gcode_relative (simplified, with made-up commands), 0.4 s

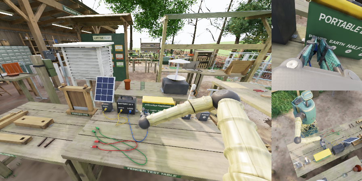R 810 -229 73, 87 -32 -36, -34 -94 0, 13. Head -10 26. Camera 141 -16 655, 89 -15 -44, -17 -99 0

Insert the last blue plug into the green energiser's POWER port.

G91 G1 X10.7 Y-3.2 Z-0.4 A0.0 B0.0 C0.0 S6.3
